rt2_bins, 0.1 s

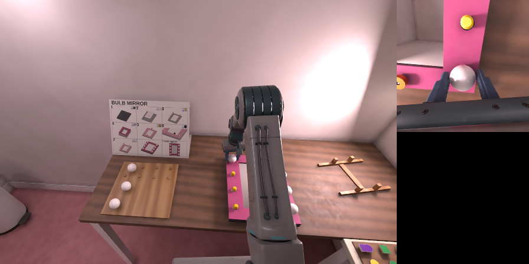R 618 -37 55, 0 0 -100, -8 100 0, 45. Base. Camera 8 148 782, 75 -2 -67, -2 -100 0

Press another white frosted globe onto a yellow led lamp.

0 128 128 128 128 128 128 131 128 128 128
